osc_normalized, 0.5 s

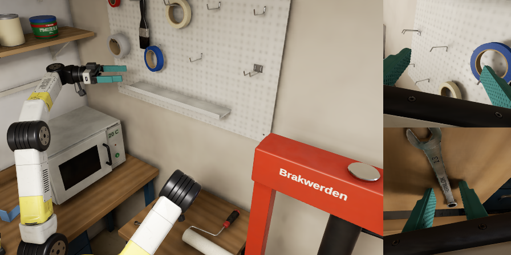R 504 84 18, -25 56 -79, -91 -40 0, 38. L 624 285 664, 63 -78 0, 78 63 0, 110. Camera -158 -658 1100, 69 51 -51, 60 -80 0

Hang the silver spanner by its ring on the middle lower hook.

[0.004, -0.001, 0.014, 0.005, 0.004, 0.003, 1.00, 0.001, -0.002, 0.000, 0.000, 0.000, 0.000, -1.00]
